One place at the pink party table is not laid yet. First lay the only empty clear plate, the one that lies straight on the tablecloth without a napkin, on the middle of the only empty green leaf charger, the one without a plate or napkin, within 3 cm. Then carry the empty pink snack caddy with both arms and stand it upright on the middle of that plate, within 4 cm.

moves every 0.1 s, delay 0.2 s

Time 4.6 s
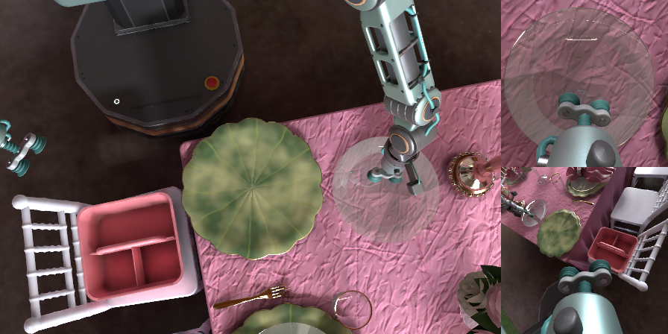C578 R405684292556579475441517421040e310626337 L575754292498597478400500507000e542648350

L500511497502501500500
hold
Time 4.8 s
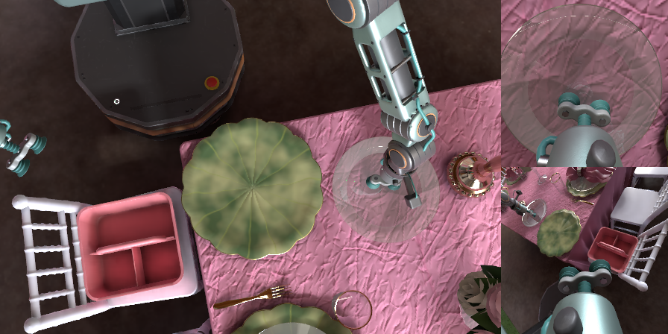C578 R406684292556579475441517421040e310626337 L574758290498598482400500508000e541653348

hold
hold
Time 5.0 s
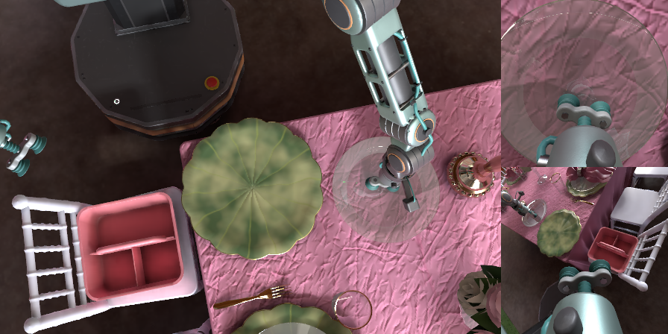C578 R406684292556579475441517421040e310626337 L575759290498599483400500508000e541654347

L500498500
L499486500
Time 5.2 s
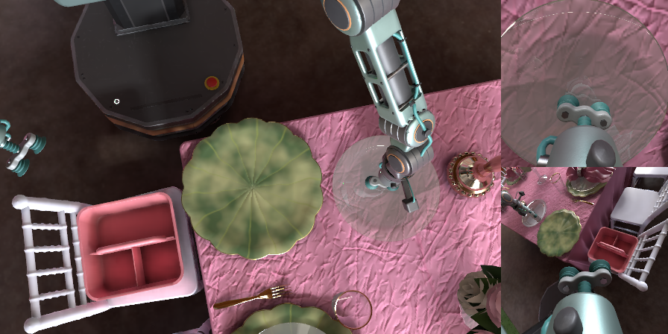C578 R405684292556579475441517421040e310627337 L575759290498599483400500508000e541654347

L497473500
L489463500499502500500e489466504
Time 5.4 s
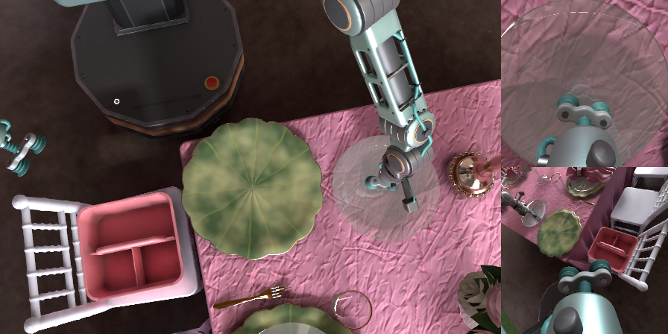C578 R406684292556579475441517421040e310627337 L574757290499599483400500508000e540652348

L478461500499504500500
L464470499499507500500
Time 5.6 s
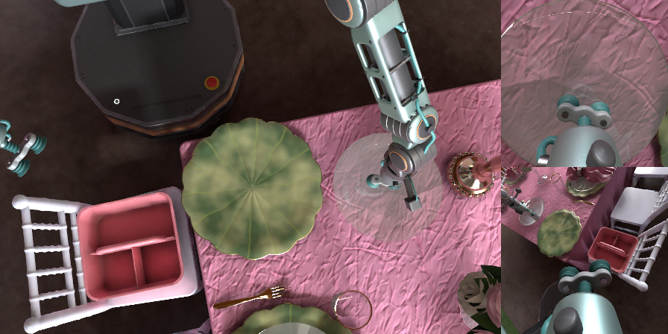C578 R406684292556579475441517421040e310626337 L573749290499599483400500509000e539646348

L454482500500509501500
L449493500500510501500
